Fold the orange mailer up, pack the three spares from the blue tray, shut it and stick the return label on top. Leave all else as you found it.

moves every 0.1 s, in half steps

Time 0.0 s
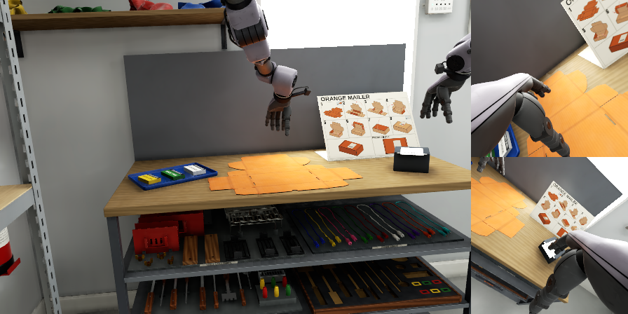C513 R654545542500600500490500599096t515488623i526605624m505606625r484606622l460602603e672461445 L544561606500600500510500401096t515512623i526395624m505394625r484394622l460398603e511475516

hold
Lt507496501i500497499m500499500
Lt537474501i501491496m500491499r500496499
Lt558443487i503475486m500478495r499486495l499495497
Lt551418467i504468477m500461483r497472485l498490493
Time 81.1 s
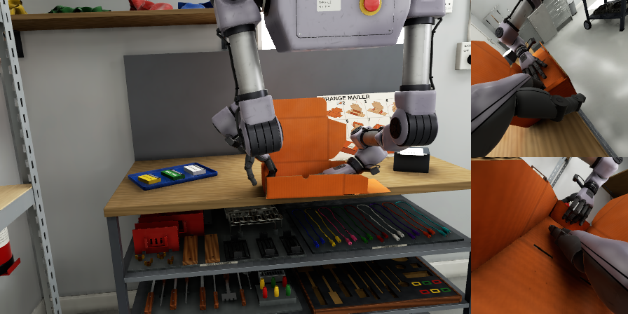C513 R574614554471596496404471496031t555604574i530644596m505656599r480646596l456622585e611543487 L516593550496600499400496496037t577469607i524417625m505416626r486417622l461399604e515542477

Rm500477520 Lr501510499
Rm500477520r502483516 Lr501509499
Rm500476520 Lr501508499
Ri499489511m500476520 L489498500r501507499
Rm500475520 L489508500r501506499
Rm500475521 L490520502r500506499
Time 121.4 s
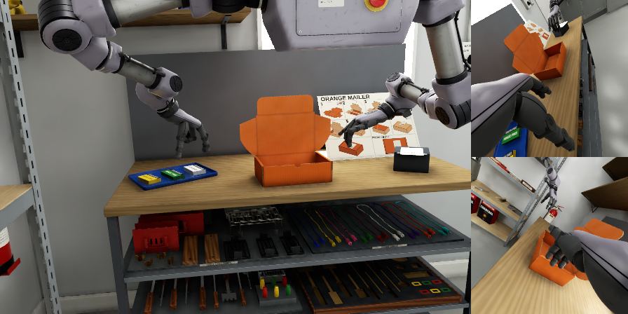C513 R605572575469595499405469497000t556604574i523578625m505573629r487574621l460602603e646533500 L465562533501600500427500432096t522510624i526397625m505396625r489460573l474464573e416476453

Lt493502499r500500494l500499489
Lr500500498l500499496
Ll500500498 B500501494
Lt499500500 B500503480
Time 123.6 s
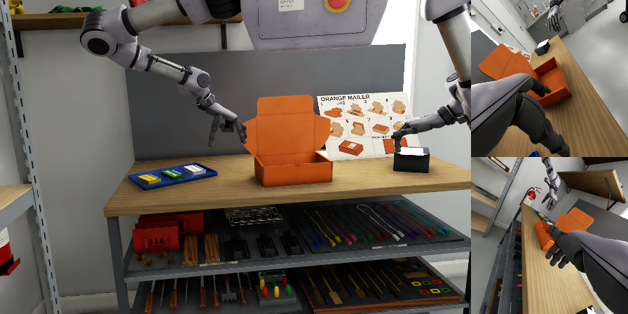C513 R636572547471595512412469536000t556604574i523578625m505573629r487574621l460602603e643533461 L492562566500600500405500468096t515512623i526396625m505394625r489460566l473463559e414476512

Le502522483
R500502500 L500502500e507546463
Re493486504 Le514556453
Re490482505 Le520550456
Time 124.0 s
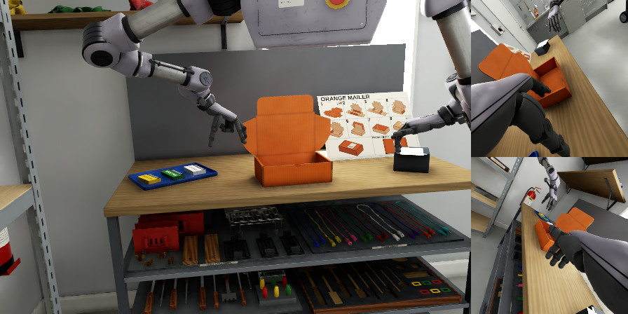C513 R636572547471595512412469536000t556604574i523578625m505573629r487574621l460602603e642531462 L492562566501600500405500468096t515512623i526396625m505394625r489460566l473463559e416484506

Re490480505 Le523540461
R500500500e493482504 L500500500e519528471
R500498500e494488503 L500498500e514516483
hold
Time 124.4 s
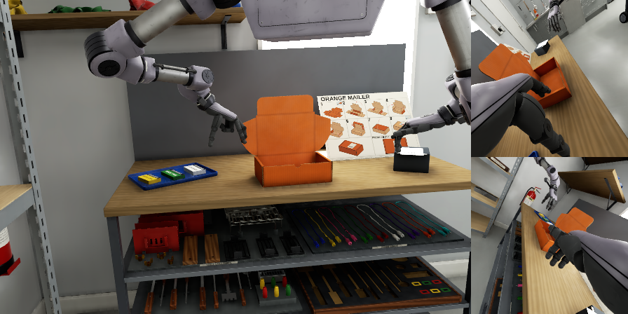C513 R636572547471595512412469536000t556604574i523578625m505573629r487574621l460602603e640528463 L492562566501600500405500468096t515512623i526396625m505394625r489460566l473463559e420490500

hold
hold
hold
Lt500493501i500502500m500502500
L495500506t500490501i499505500m500506500
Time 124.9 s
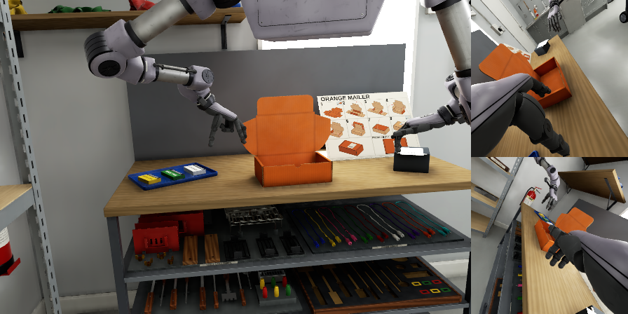C513 R636572547471595512412469536000t556604574i523578625m505573629r487574621l460602603e640528463 L492562566500600500405500468096t515508624i526398626m505395625r489460566l473463559e420490500

L468504528500496500500t500488501i499508500m500509500
L439508556500492500500t500489500i499509499m500511500
L423510570500490500500t500494500i499509499m500511500
L421512572500488500500t500495500i500504500m500505500
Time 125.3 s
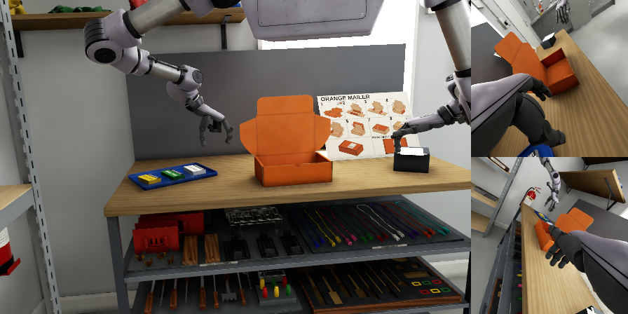C513 R636572547471595512412469536000t556604574i523578625m505573629r487574621l460602603e640528463 L479564578501600499407500463073t515496624i524410625m505408625r489460566l473463559e417481508

L423512570500488500500i500504500m500505500
L423512570501490501500m500504500
L424512569501490501500
L423512570500490503500
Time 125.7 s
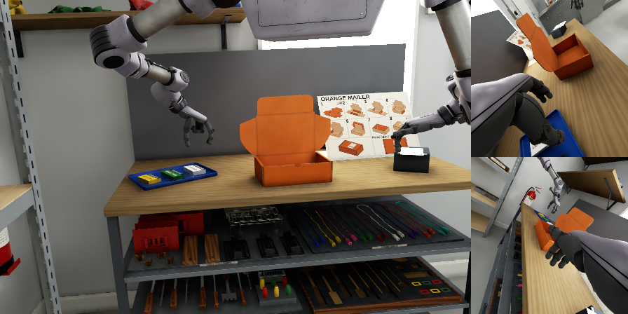C513 R636572547471595512412469536000t556604574i523578625m505573629r487574621l460602603e640528463 L462567593501600500411500455067t515494624i524412625m505412625r489460566l473463559e419485512

L421512572500488503500
L423512570501488501500
L421512569501490501500
L421512572501490501500
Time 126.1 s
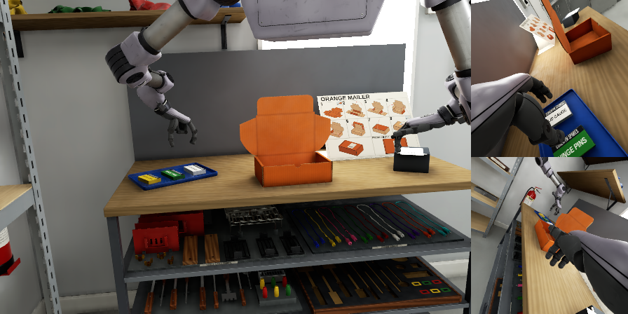C513 R636572547471595512412469536000t556604574i523578625m505573629r487574621l460602603e640528463 L446569608501600500414501449067t515494624i524412625m505412625r489460566l473463559e427495519

L423512570500490503500
L427512566500490503500
L457508539499494501500
hold
